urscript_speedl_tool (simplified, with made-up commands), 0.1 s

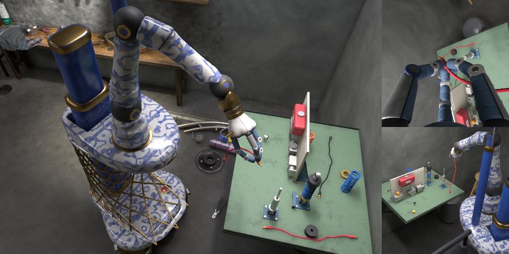R 208 891 613, 46 69 -56, -18 69 70, 6, tips 0 -11 146, 11 5 147, -9 5 147. Base. Camera 1923, 0 77 64, 100 0 0

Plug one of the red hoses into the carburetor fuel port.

speedl(in_tool([-0.153, 0.187, -0.085, -0.41, -0.32, -0.41]), a=5)
rq_move(255)
set_thumb([0.000, 0.000, 0.000])
set_index([0.000, 0.000, 0.000])
set_middle([0.000, 0.000, 0.000])
set_base([0.000, 0.000, 0.00])
